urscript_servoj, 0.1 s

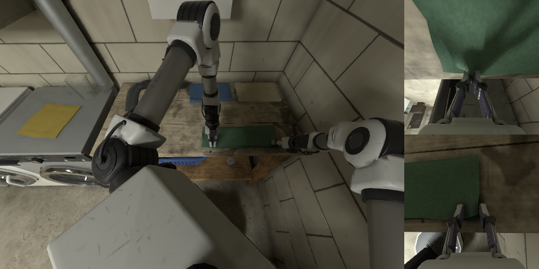R joints 106 -22 76 85 -20 -103, 665 15 884, 31 39 -87, 71 -70 -6, 33. L joints 118 17 116 18 -17 13, 408 266 886, -20 -28 -94, 71 -70 5, 6. Torso joints 751. Camera 107 51 1550, 39 38 -84, 70 -72 0
servoj([1.8533, -0.3758, 1.3212, 1.4841, -0.3499, -1.7895]) # right
rq_move(168) # right
servoj([2.0522, 0.2913, 2.0220, 0.3104, -0.2941, 0.2300]) # left
rq_move(239) # left
set_torso([0.751])

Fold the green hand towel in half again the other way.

servoj([1.8451, -0.3635, 1.3048, 1.4454, -0.3506, -1.7633]) # right
rq_move(189) # right
servoj([2.0478, 0.2601, 2.0022, 0.3724, -0.3143, 0.1937]) # left
rq_move(236) # left
